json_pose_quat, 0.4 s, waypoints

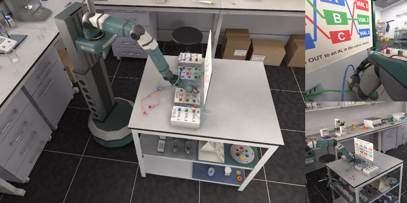R 815 36 49, 59 52 -62, 72 -69 10, 0, tips 18 35 105, 19 56 108, 6 45 63. Base. Camera 1007 -1030 1173, -30 58 -76, 91 41 -5
{"arm": {"position": [0.815, 0.036, 0.049], "rotation": [0.127, -0.820, -0.373, -0.415], "gripper": 0.000, "thumb": [0.018, 0.035, 0.105], "index": [0.019, 0.056, 0.108], "middle": [0.006, 0.045, 0.063]}, "base": [0.000, 0.000, 0.000]}

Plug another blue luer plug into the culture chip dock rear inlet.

{"arm": {"position": [0.813, 0.032, 0.047], "rotation": [0.125, -0.821, -0.372, -0.414], "thumb": [0.020, 0.050, 0.097], "index": [0.022, 0.041, 0.098]}}
